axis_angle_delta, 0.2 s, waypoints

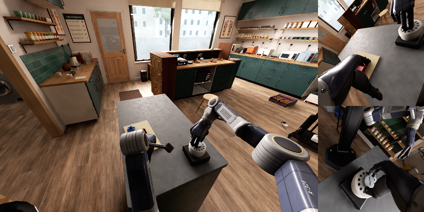R 569 -129 973, 0 0 -100, -72 69 0, 33, tips 14 22 124, 24 70 125, 5 70 125, -10 43 56, -22 42 51. L 441 111 1011, 0 0 -100, -100 0 0, 96, tips 15 12 123, 21 -106 124, 4 -106 125, -13 -107 122, -28 -104 102. Base. Camera 123 15 1488, 83 15 -54, 17 -98 0

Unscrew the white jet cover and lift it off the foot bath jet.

right position: -0.1 -0.1 0.0; rotation: 0.00 0.02 -1.00 3.5; gripper: 2.1; thumb: 0.0 -0.1 0.0; index: 0.0 0.1 0.0; middle: 0.0 0.1 0.0; ring: 0.0 0.0 0.0; little: 0.1 -0.1 0.0
left position: 0.0 0.0 0.0; rotation: -0.07 -1.00 0.01 0.1
base: 0.0 0.0 0.0
